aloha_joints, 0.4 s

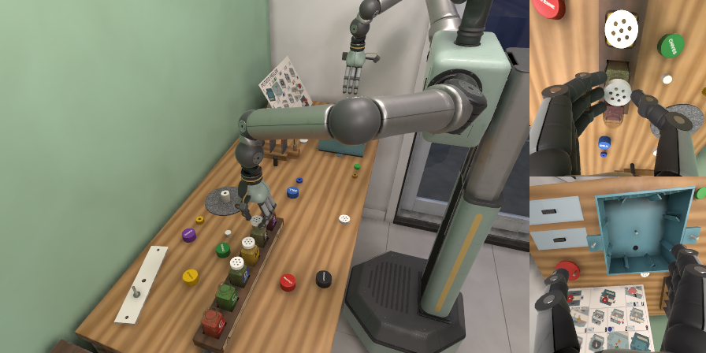R joints -19 128 23 131 -64 26 61, 400 -335 270, 1 0 -100, 0 100 0, 126, tips 0 -75 145, 23 74 147, 0 74 147, -23 74 147. L joints 114 55 -131 86 -71 15 -61, 544 452 138, -2 1 -100, 100 1 -2, 34, tips 0 26 145, 23 -22 146, 0 -25 147, -23 -21 146. Torso joints 789. Base. Camera 213 1126 859, 32 -73 -60, -93 -36 -5
[1.985, 0.961, -2.287, 1.492, -1.236, 0.257, -1.069, 0.27, 0.000, 0.026, 0.145, 0.023, -0.022, 0.146, 0.000, -0.025, 0.147, -0.023, -0.021, 0.146, -0.327, 2.241, 0.406, 2.283, -1.122, 0.449, 1.069, 1.00, 0.000, -0.075, 0.145, 0.023, 0.074, 0.147, 0.000, 0.074, 0.147, -0.023, 0.074, 0.147, 0.789, 0.000, 0.000, 0.000]

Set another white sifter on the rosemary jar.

[1.963, 0.963, -2.283, 1.488, -1.217, 0.261, -1.069, 0.15, 0.000, 0.023, 0.144, 0.023, -0.022, 0.146, 0.000, -0.019, 0.146, -0.023, -0.022, 0.147, -0.328, 2.241, 0.406, 2.283, -1.122, 0.449, 1.068, 1.00, 0.000, -0.075, 0.145, 0.023, 0.074, 0.147, 0.000, 0.074, 0.147, -0.023, 0.074, 0.147, 0.789, 0.000, 0.000, 0.000]
